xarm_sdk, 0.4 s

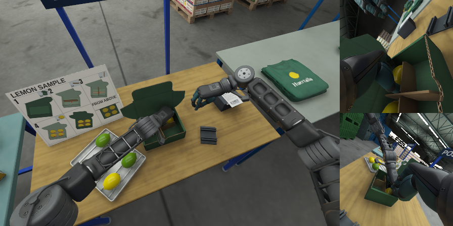R 551 -283 177, 8 41 -91, 18 89 42, 0, tips 14 40 123, 24 47 125, 6 49 125, -10 41 61. L 617 -161 46, 37 -10 -92, -40 88 -26, 40, tips 15 -8 125, 15 -82 125, 6 -45 62, -10 -43 56. Camera 226 -26 728, 51 -20 -83, -37 -93 0
right.set_servo_cartesian([551.3, -283.4, 176.6, 155.4, -0.1, 168.6])
right.set_gripper_position(0)
right.move_thumb(14.0, 40.2, 122.8)
right.move_index(23.5, 47.3, 124.7)
right.move_middle(6.0, 49.2, 124.6)
right.move_ring(-10.1, 40.9, 60.8)
left.set_servo_cartesian([617.3, -161.1, 46.1, -164.2, 16.5, -150.7])
left.set_gripper_position(357)
left.move_thumb(14.9, -8.4, 124.6)
left.move_index(14.9, -82.2, 125.2)
left.move_middle(6.3, -45.2, 62.2)
left.move_ring(-9.8, -42.8, 55.7)

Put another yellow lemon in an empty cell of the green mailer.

right.set_gripper_position(1)
right.move_thumb(14.0, 42.4, 122.1)
right.move_index(23.9, 49.9, 124.9)
right.move_middle(5.9, 48.5, 124.3)
left.set_servo_cartesian([611.7, -157.0, 91.5, -164.6, 16.3, -150.4])
left.set_gripper_position(355)
left.move_thumb(14.8, -9.1, 124.6)
left.move_index(15.0, -82.6, 125.2)
left.move_middle(6.3, -44.8, 63.0)
left.move_ring(-9.8, -42.8, 56.7)
